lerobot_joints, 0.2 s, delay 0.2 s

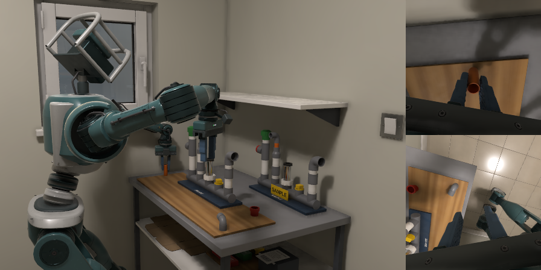R joints 121 53 -106 114 -69 90 113, 399 -216 291, 0 0 -100, -81 -59 0, 39. L joints 82 65 -106 55 -79 70 -111, 470 576 54, 0 0 -100, 99 -17 0, 20. Torso joints 374. Base. Camera -52 -1352 568, 35 92 -17, 93 -35 1
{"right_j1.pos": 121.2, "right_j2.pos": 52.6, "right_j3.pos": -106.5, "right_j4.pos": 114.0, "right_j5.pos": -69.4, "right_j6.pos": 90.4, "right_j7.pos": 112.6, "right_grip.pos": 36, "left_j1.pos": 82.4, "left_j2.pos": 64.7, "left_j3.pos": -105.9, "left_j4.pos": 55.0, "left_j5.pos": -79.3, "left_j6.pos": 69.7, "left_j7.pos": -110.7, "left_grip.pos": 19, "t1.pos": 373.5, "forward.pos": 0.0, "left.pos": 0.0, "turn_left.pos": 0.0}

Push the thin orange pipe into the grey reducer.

{"right_j1.pos": 121.2, "right_j2.pos": 52.6, "right_j3.pos": -106.5, "right_j4.pos": 114.0, "right_j5.pos": -69.4, "right_j6.pos": 90.4, "right_j7.pos": 112.6, "right_grip.pos": 36, "left_j1.pos": 91.4, "left_j2.pos": 71.2, "left_j3.pos": -104.3, "left_j4.pos": 67.1, "left_j5.pos": -84.6, "left_j6.pos": 78.4, "left_j7.pos": -103.8, "left_grip.pos": 0, "t1.pos": 373.5, "forward.pos": 0.0, "left.pos": 0.1, "turn_left.pos": 0.0}
